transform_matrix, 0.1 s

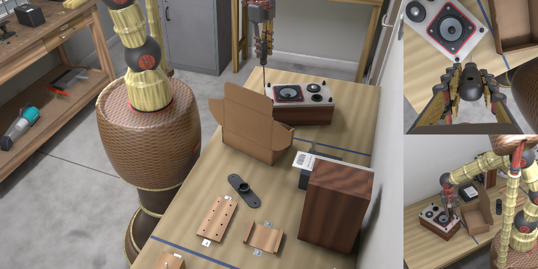R 367 284 280, 9 -6 -99, -42 -91 1, 29. Base. Camera 692 -876 935, -35 66 -66, 91 41 -7
matrix: 0.904 -0.418 0.090 0.367 -0.414 -0.908 -0.055 0.284 0.105 0.013 -0.994 0.280; gripper: 0.029
base: 0.000 0.000 0.000

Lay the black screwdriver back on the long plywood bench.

matrix: 0.992 0.022 0.123 0.340 0.024 -1.000 -0.009 0.301 0.123 0.012 -0.992 0.261; gripper: 0.021
